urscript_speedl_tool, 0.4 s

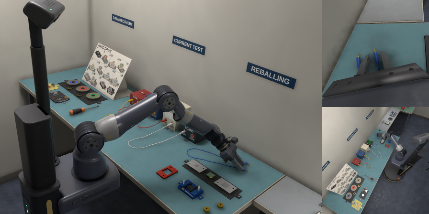R 463 993 1337, 71 64 -30, -39 0 -92, 34. Base. Camera 1018, 3 46 89, 100 -6 0

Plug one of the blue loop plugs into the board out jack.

speedl(in_tool([-0.012, 0.000, 0.019, 0.00, 0.00, 0.00]), a=5)
rq_move(176)
set_base([0.000, 0.000, 0.000])
